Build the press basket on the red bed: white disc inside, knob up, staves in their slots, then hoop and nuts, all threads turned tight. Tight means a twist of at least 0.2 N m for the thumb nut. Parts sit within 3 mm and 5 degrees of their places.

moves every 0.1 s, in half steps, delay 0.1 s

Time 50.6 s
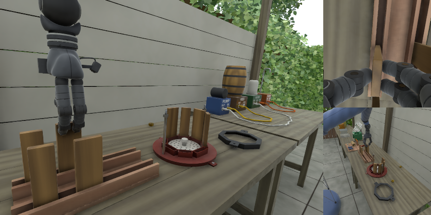C511 R444532353501600500566500425008t500484676i515514678m485514678e538394382

R530428507
R557454520
R583484532
R597498538498502499500
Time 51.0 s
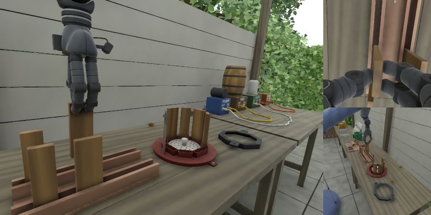C511 R456522357501600500566500425007t500484676i515514678m485514678e553391386

R597498538e595526544
R595498536e593530540
R597498538500500497500e595532536
R595496536e596536532
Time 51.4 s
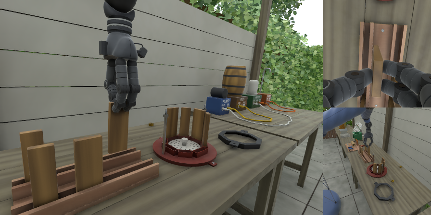C511 R478522366501600499565499424007t500484676i515514678m485514678e576397396

R595496536e599544532
R597496538500502497500
R597498538
R589498534
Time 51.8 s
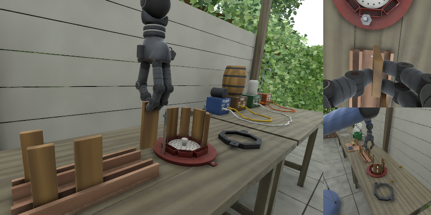C511 R499522375501600498565498424007t500485676i515514678m485514678e600409403

R582496531
R568496526501500496500
R553498520e550546507
R541498516e538518499
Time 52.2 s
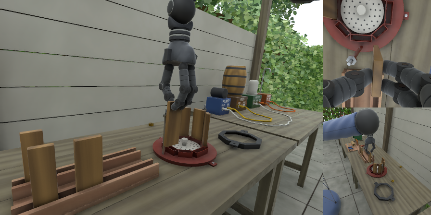C511 R514523381501600497565497424007t500485676i515514678m485514678e617423406

R539496514e539498492
R541494516e540496490
R542496514e541496488
R542498514e541486486
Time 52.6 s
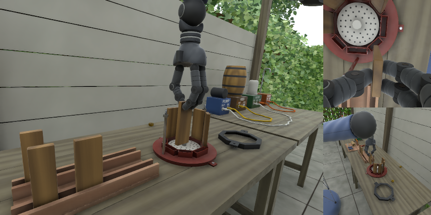C511 R523523385502600498565497424007t500485676i515514678m485514678e626422403

R539496514e537472480
R539496514501502498500e536458475
R542498514e536448469
R548500516498500499500e536428459
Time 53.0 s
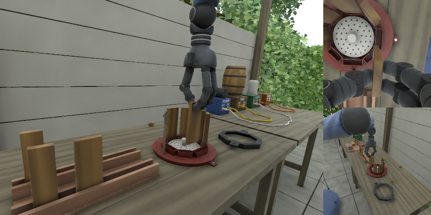C511 R532523389503600498564497423007t500485676i515514678m485514678e635413398

R551506518e529414452
R536518512e509432464
R513524502e496474489
R501518498
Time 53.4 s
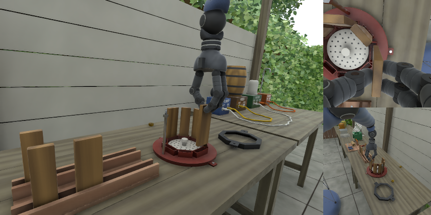C511 R539527392503600497564495424007t500485676i515514678m485514678e637399391

hold
hold
hold
hold
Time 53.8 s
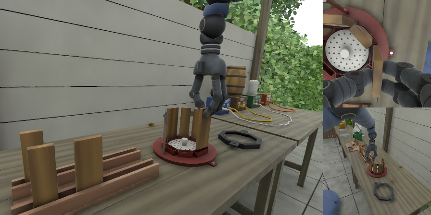C511 R539528392503600497564496423007t500485676i515514678m485514678e637399391

hold
R499502502
R496508505
R496512502503502500500
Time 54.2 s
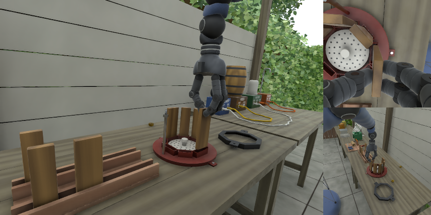C511 R539530392503600497564495424007t500485676i515514678m485514678e636400392

R497514500
R500514497
R500514497
R501514498
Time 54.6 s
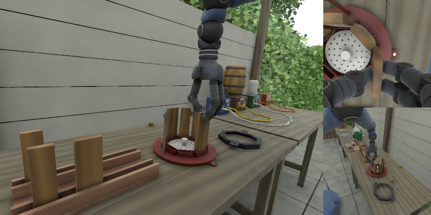C511 R538534393503600498564496423007t500485676i515514678m485514678e635403394

R501514498
hold
R500498497
hold
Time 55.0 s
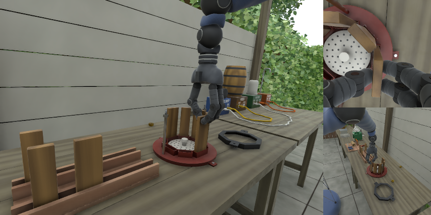C511 R538536393503600498564496423007t500485676i515514678m485514678e634404395

hold
R501498498t500520491i500483493m500483493
R501500498t500507497i500494498m500494498
Rt500499500i500501500m500501500
Rt500498500i500502500m500502500
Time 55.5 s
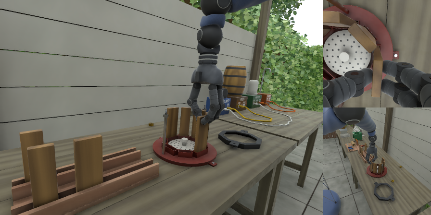C511 R538536393503600498564496423010t500483676i515515678m485515678e634404395

Rt500497500i500503500m500503500
R500496497i500503500m500503500
R500484497
R501468496i500503500m500503500
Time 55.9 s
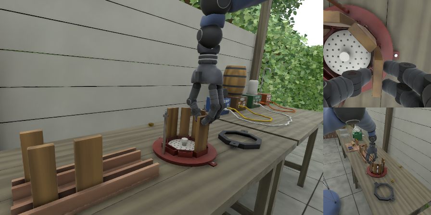C511 R538535393503600498564496423016t500480676i515518678m485518678e635404394

R491452488t500499500
R478448479t500496501i500504500m500504500
R459462464
R444482455t500497500e455526526
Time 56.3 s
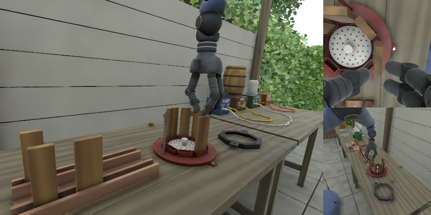C511 R533526389503600498564497423022t500477677i515522678m485522678e632401394

R440492453e450530530
R444494455e446510519
R448494453e438482506
R443496450500498503500e427446488
